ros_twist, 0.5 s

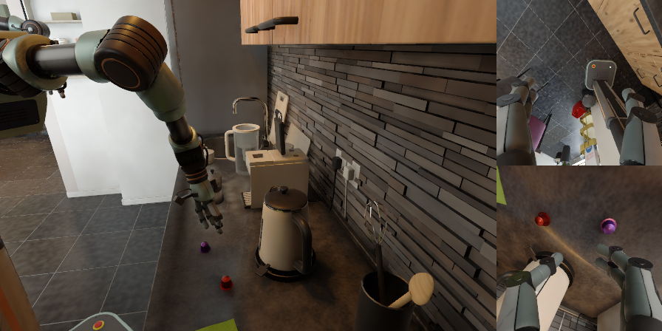R 338 -517 115, 6 -24 -97, 31 93 -21, 48, tips 0 -33 146, 12 32 147, -12 32 147. L 315 326 438, 0 0 -100, 0 -100 0, 126, tips 0 75 145, 12 -74 147, -12 -74 147. Camera -149 -1027 605, 73 56 -40, 60 -80 -2

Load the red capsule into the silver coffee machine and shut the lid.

right_twist: {linear: {x: -0.100, y: -0.154, z: -0.060}, angular: {x: 0.07, y: 0.24, z: -0.21}}
right_gripper: {position: 0.048}
right_thumb: {thumb_x: 0.000, thumb_y: 0.000, thumb_z: 0.000}
right_index: {index_x: 0.000, index_y: 0.000, index_z: 0.000}
right_middle: {middle_x: 0.000, middle_y: 0.000, middle_z: 0.000}
left_twist: {linear: {x: -0.001, y: -0.001, z: 0.000}, angular: {x: 0.00, y: 0.00, z: 0.00}}
left_gripper: {position: 0.126}
left_thumb: {thumb_x: 0.000, thumb_y: 0.000, thumb_z: 0.000}
left_index: {index_x: 0.000, index_y: 0.000, index_z: 0.000}
left_middle: {middle_x: 0.000, middle_y: 0.000, middle_z: 0.000}
